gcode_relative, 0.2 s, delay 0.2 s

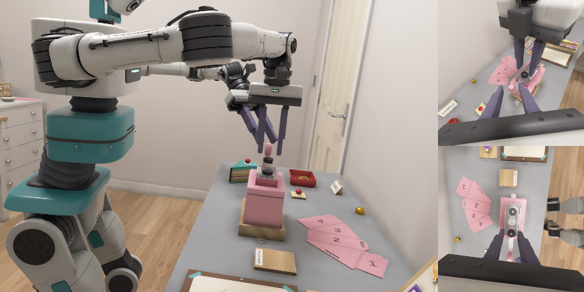R 520 -117 197, 2 0 -100, -96 27 -2, 36. L 528 -27 204, 39 -62 -68, -84 -54 0, 42. Base. Camera 326 -923 396, 7 97 -24, 100 -5 8

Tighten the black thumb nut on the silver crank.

T1 G91 G1 X-3.6 Y-26.0 Z7.7 A-1.8 B-4.7 C14.8 S76.4
T2 G91 G1 X-18.4 Y30.6 Z10.4 A2.5 B1.7 C2.3 S82.2
